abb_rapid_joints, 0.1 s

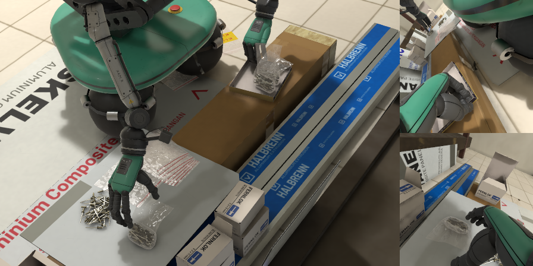R joints 40 21 -19 24 -39 -30 148, 458 -501 164, 31 -2 -95, 0 -100 2, 89, tips 15 -5 124, 21 99 125, 4 99 125, -13 99 122, -28 98 106. L joints 54 28 -109 40 2 24 20, 338 210 120, 8 6 -100, -3 100 6, 0, tips 16 -40 124, 21 -53 125, 4 -51 125, -13 -49 121, -28 -49 110. Torso joints 20. Camera 1145 -1104 1255, -46 56 -69, 81 58 -6
T_ROB_R: MoveAbsJ [39.9,20.7,-18.8,24.0,-39.2,-29.9,147.7], vmax, fine, tool0;
T_ROB_R: g_MoveTo 88.7;
T_ROB_R: Set_thumb [14.7,-5.1,123.9];
T_ROB_R: Set_index [21.4,98.6,125.2];
T_ROB_R: Set_middle [3.7,98.5,125.0];
T_ROB_R: Set_ring [-12.6,98.6,121.6];
T_ROB_R: Set_little [-27.6,98.0,105.6];
T_ROB_L: MoveAbsJ [54.0,27.9,-108.9,39.9,1.7,24.3,19.5], vmax, fine, tool0;
T_ROB_L: g_MoveTo 0.0;
T_ROB_L: Set_thumb [15.6,-40.4,124.2];
T_ROB_L: Set_index [21.2,-53.0,125.1];
T_ROB_L: Set_middle [3.8,-51.1,125.1];
T_ROB_L: Set_ring [-13.0,-49.1,121.1];
T_ROB_L: Set_little [-27.6,-49.3,109.6];
Set_torso [19.8];

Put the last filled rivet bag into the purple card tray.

T_ROB_R: MoveAbsJ [39.8,20.8,-18.5,24.3,-38.3,-30.0,146.4], vmax, fine, tool0;
T_ROB_R: g_MoveTo 87.8;
T_ROB_R: Set_thumb [14.8,-3.2,124.4];
T_ROB_R: Set_index [21.4,97.5,125.8];
T_ROB_R: Set_middle [3.6,98.6,124.9];
T_ROB_R: Set_ring [-12.6,97.7,121.6];
T_ROB_R: Set_little [-27.7,98.2,105.8];
T_ROB_L: MoveAbsJ [54.1,27.9,-108.9,40.0,1.7,24.3,19.6], vmax, fine, tool0;
T_ROB_L: Set_thumb [16.3,-53.9,119.3];
T_ROB_L: Set_index [20.5,-45.3,122.0];
T_ROB_L: Set_middle [3.9,-47.4,122.7];
T_ROB_L: Set_ring [-12.9,-48.6,120.9];
